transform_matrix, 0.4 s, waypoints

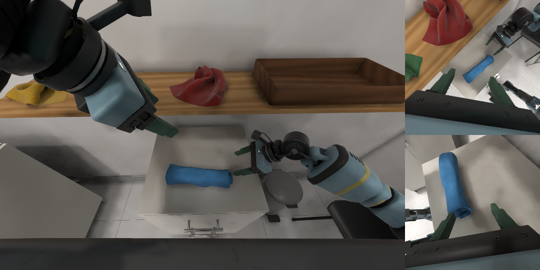R 460 -139 844, 14 65 -74, 98 -21 0, 81. L 386 81 1155, 42 -31 -85, -82 -54 -20, 77. Base. Head 0 49. Camera 186 0 1324, 66 0 -75, 0 -100 0
right matrix: 0.153 0.978 0.143 0.460 0.728 -0.210 0.653 -0.139 0.669 0.004 -0.744 0.844; gripper: 0.081
left matrix: 0.400 -0.815 0.419 0.386 -0.780 -0.543 -0.311 0.081 0.481 -0.202 -0.853 1.155; gripper: 0.077
base: 0.000 0.000 0.000
head: 0.002 0.851

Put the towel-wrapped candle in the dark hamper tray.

right matrix: 0.065 0.997 0.041 0.444 0.864 -0.076 0.498 -0.097 0.500 0.003 -0.866 0.849; gripper: 0.089
left matrix: 0.479 -0.703 0.525 0.444 -0.737 -0.647 -0.195 0.096 0.477 -0.293 -0.828 1.182; gripper: 0.070
head: 0.002 0.849
